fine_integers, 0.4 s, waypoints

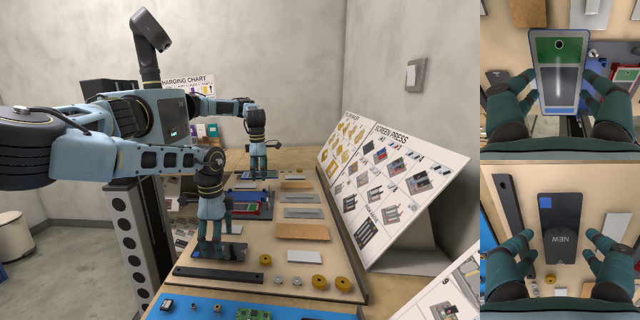R 313 -261 50, 0 1 -100, 0 100 1, 75, tips 19 -46 131, 19 45 131, -19 45 131, -19 -45 131. L 387 103 92, 1 0 -100, 0 -100 0, 65, tips 19 39 131, 19 -42 131, -19 -42 131, -19 40 131. Base. Camera 494 -720 410, -21 93 -29, 98 19 -9
31344,-26051,4976,-24,-31405,-112,7485,1857,-4575,13097,1857,4530,13127,-1857,4546,13121,-1857,-4524,13123,38724,10312,9247,-31376,50,-160,6499,1855,3930,13082,1857,-4189,13101,-1857,-4163,13100,-1857,3978,13094,0,0,0

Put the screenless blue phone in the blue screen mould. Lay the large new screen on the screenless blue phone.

31341,-26100,4971,-29,-31412,-63,7581,1857,-4615,13094,1857,4554,13124,-1857,4538,13129,-1857,-4641,13117,33715,4966,7680,-31421,62,-62,5014,1855,3063,13005,1857,-2762,13004,-1857,-2843,13003,-1857,2701,12991,-1,2,0
